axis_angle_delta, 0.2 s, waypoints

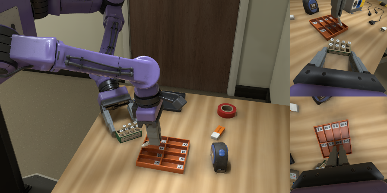R 623 -14 869, 14 2 -99, 14 -99 0, 9. L 491 62 821, 63 -55 -54, -66 -75 0, 72. Camera 877 -688 1486, -32 77 -55, 93 38 -1

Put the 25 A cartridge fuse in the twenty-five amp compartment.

right position: 0.2 0.0 0.0; rotation: -0.04 -0.91 0.41 0.6; gripper: 0.0
left position: 0.0 -0.1 0.0; rotation: 0.08 0.96 -0.25 0.4; gripper: 6.2
